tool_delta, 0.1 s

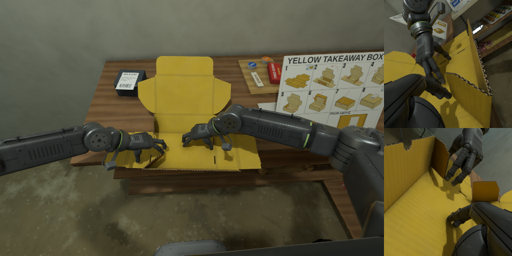R 22 587 354, -3 100 2, -98 -4 18, 81, tips 13 -12 102, 20 89 104, 5 90 105, -8 34 56, -18 33 50. L -142 566 305, 14 99 3, -91 14 -39, 81, tips 13 11 103, 20 -79 107, 6 -90 105, -8 -33 56, -17 -32 51. Base. Head -5 53. Camera 1419, 0 80 60, 100 0 0

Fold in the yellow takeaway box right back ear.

R502497491500501500497t496507501m501490502r500500500l501500500 L476464501491500521500t500500501i500491497m499500501r500500500l500500500 B500500500
